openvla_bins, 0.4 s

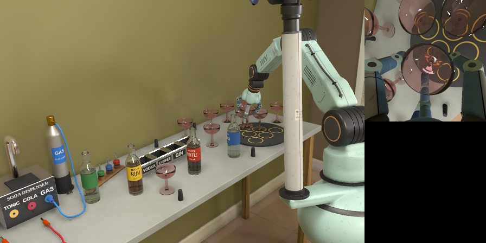R 322 -44 1873, -11 72 68, 67 56 -48, 57, tips 0 -45 146, 35 21 147, -22 12 147. Base. Camera 776, -6 -93 -35

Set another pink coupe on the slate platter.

133 136 136 128 130 129 77 128 128 128 128 128 128 128 128 128 128 128 128
